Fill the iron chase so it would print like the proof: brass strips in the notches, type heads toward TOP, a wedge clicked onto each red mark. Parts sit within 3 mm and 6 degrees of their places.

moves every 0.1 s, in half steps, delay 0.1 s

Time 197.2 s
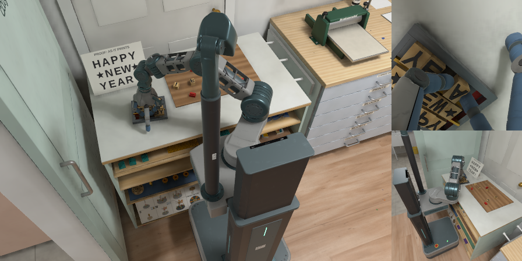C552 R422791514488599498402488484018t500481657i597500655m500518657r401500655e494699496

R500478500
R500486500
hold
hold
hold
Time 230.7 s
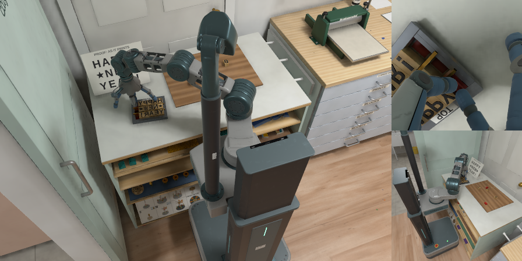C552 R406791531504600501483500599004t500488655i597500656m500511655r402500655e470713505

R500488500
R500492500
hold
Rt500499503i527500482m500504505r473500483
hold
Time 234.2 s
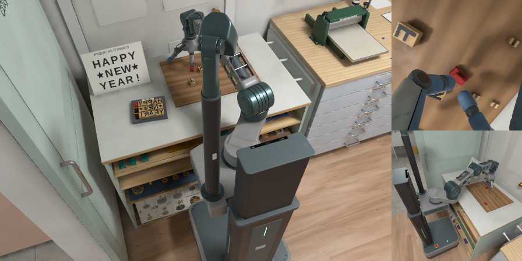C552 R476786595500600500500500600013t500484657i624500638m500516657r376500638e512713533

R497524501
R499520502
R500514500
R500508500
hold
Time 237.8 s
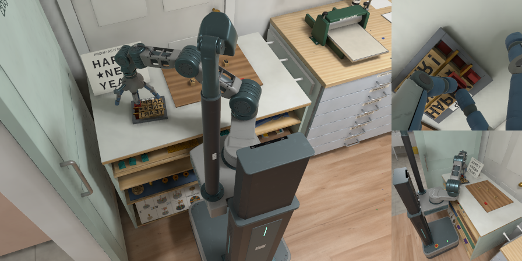C552 R409782523500600500484500599004t500488656i598500656m500510655r403500656e477707501

R490510488
hold
R500500500
hold
hold
R495506502493500496500
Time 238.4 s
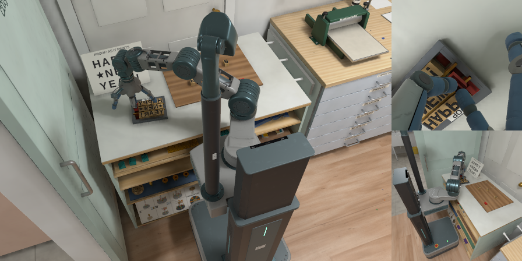C552 R408783521500600500483500599004t500488656i598500656m500510655r403500656e476707500

R491510504487500491500
R493514505487500491500
R498514504489500495500
R504508502494500499500
R504508502
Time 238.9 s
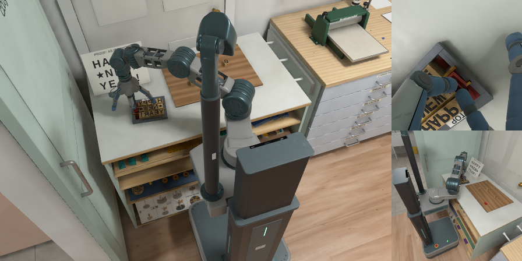C552 R407786522505599491484510598004t500488656i598500656m500510655r403500656e471710506

R503506504
R503504504
R501506503502500501500
R501510498506500501500
R500512496510500503500e507522481
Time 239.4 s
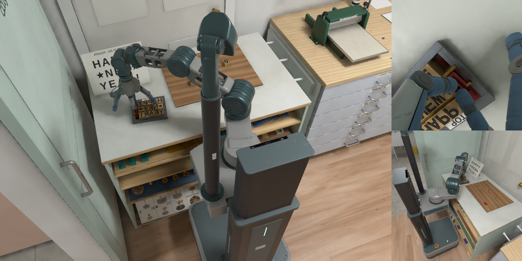C552 R407787523505600492483509598004t500488656i598500656m500510655r403500656e471711505

R499514493513500502500
R501512494511500501500
R501510494508500502500
R501506498
hold
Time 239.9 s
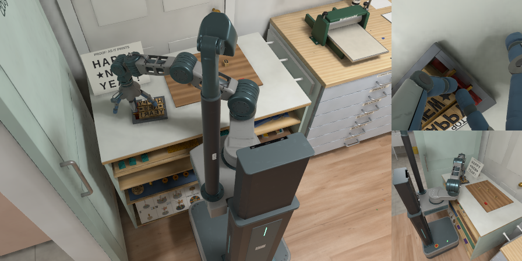C552 R407790522503600500483501599004t500488656i598500656m500510655r403500656e473713501

hold
R500510500
R500518500
R500524500501500498500
R500530500
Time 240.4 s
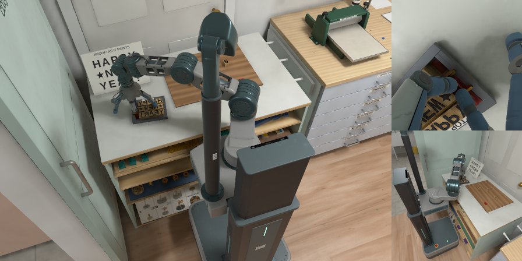C552 R407791522503600500484500599004t500488656i598500656m500510655r403500656e473713500

R500534500
R500536500
hold
hold
R500530500
R500524500
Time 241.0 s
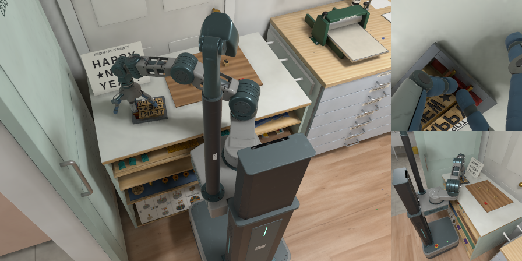C552 R407791522503600501484500599004t500488655i598500656m500511655r403500656e473714500

R500516500
R500508500
R500504500
R500500500
R500498500
R500494500
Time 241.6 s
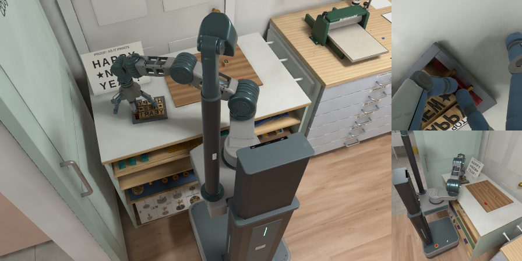C552 R407791522504600501483500599004t500488656i598500656m500511655r403500656e473713500

R500490500
R500488500e500502500
Rt500503499
hold
Rt500499503i526500482m500503504r473500482
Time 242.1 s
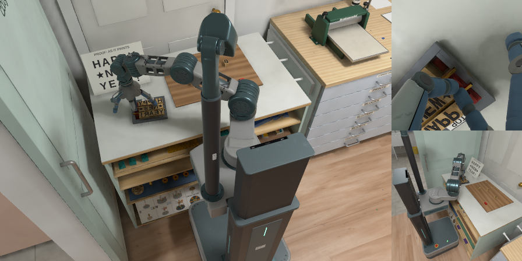C552 R407789522504600500483500599000t500491655i598500656m500507653r403500656e473713500

Rt500499503
Rt500501502m500501503
R500500500t500504500m500497501
R500494500t500494500m500507500
R500486500
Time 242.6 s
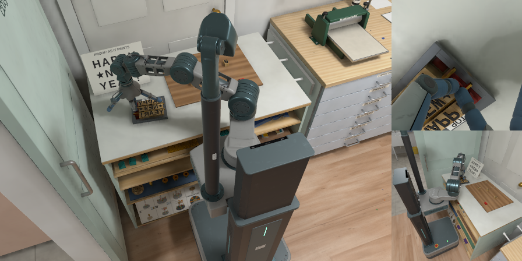C552 R407789522504600501483500599000t500491657i623500638m500509658r376500638e473713500

R510480503500502500500
R525478508499508502500
R554476518501516503500t500499500
R586472530501526503500
R609474537501534503500
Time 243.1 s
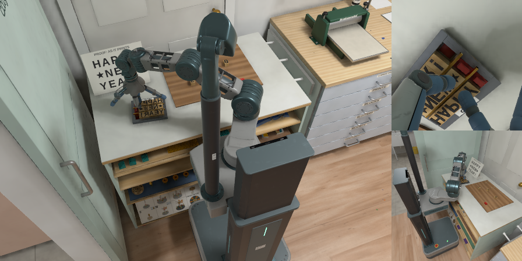C552 R418783525502600501495499600013t500484657i623500638m500516657r376500638e484707500

R623484540498538504500e606466502
R625494541499538502500e606472495
R627498542499540502500e597472495
R627500542498540499500e590470494
R626500544498540499500e584478493
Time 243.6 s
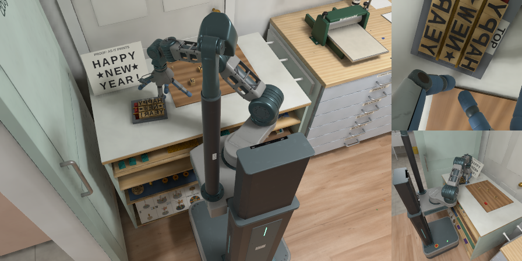C552 R451781536500600500530500595013t500484657i623500638m500516657r376500638e511698499

R626498544500538500500
R627500542500538500500
R627500542498540499500
R626500544498540499500
R626500544501540498500
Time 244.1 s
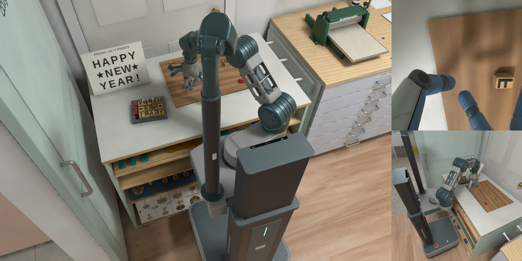C552 R484780548499600500562501578013t500484657i623500638m500516657r376500638e531692497

R626500544501538498500e559498494
R626500544498538499500
R627500542500540500500
R624502543500540500500
R622502542501538498500
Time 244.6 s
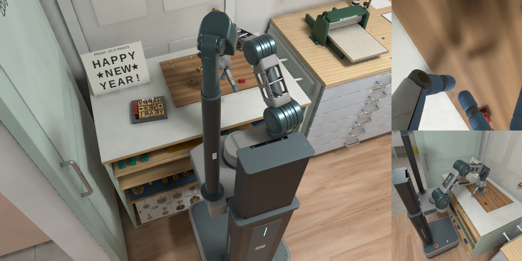C552 R517781559499600500586501551013t500484657i623500638m500516657r376500638e547691497

R613506537501534498500e544510511
R594512532500530500500e540516509
R571514523500522500500
R546512516501514498500
R522510509501508498500
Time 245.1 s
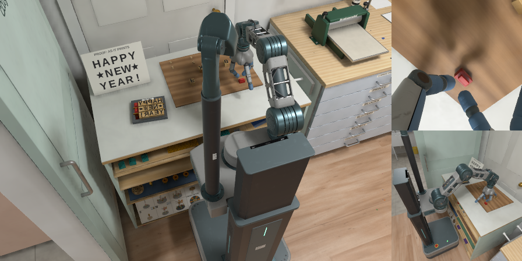C552 R540783566500600500596500529013t500484657i623500638m500516657r376500638e556694500

R507504504
hold
hold
hold
R498510504500498500500
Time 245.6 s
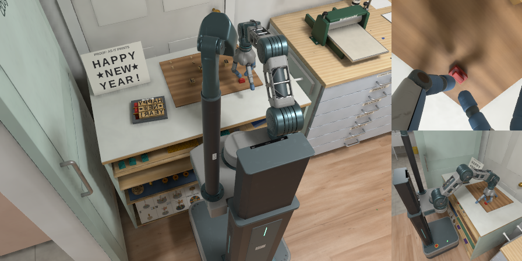C552 R541784567500600500596500528013t500484657i623500638m500516657r376500638e556694500

R497520505500496500500
R497524505
R498522504
R499518502
R500514500
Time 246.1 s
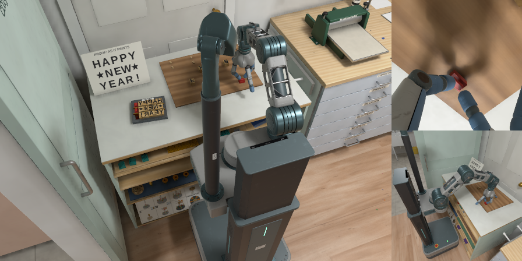C552 R541789568500600500596500529013t500484657i623500638m500516657r376500638e555697503

R501508498
R501504498
hold
R500502500
hold
Rt500502499i500500501m500497498
Rt500505498i498500502m500493497r503500502
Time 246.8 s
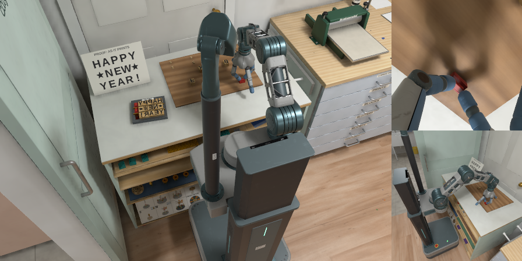C552 R541790568500600500596500529013t500484657i624500638m500516657r376500638e555697503

R500500500i495500505r505500504
Ri493500506r507500506
Rt500503499i493500505m500495498r507500505
Rt500502499i493500505m500495498r507500505
R500500500t500503498i493500505m500494496r507500505
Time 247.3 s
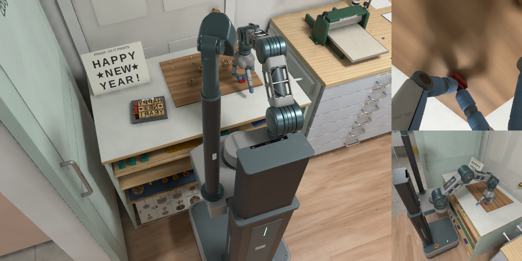C552 R541790568500600500596500529004t500489656i615500645m500511655r385500645e555697503

R500496500i493500505m500493496r507500505
R500490500i493500505r507500505
R500484500i493500504r507500504
R500474500i493500504r507500504
R500462500i493500504r508500504
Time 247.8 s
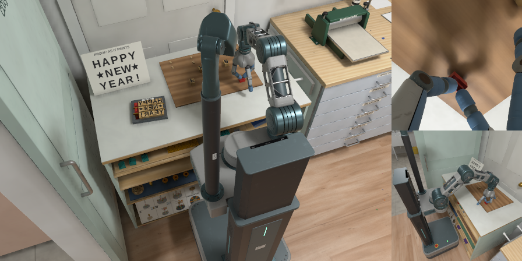C552 R541787568500600500596500529004t500488655i605500652m500511655r395500652e555695502

R490460497500498500500i493500503r507500504
R476470490498492499500
R448480478498484499500
R417480465500474500500
R393480455500466500500e460492473
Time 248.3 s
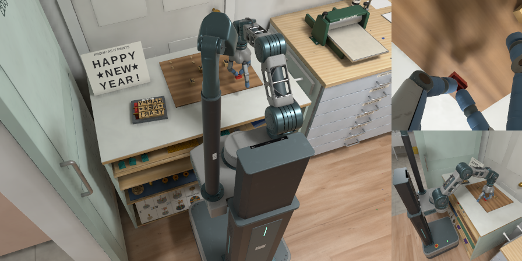C552 R530779563500600500592500540004t500488655i598500655m500511655r402500656e552691498

R380488448500462500500
R377496447500462500500
R376498448499460502500
R376500448497460501500
R376500448500462500500
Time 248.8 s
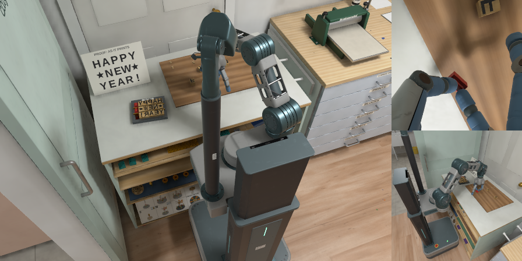C552 R498777550500600500572500569004t500488655i598500655m500511655r402500656e539690494

R376500448500462500500e440510499
R377500447499462502500e438518502
R377500447499460502500
R376500448500460500500
R376500448500462500500
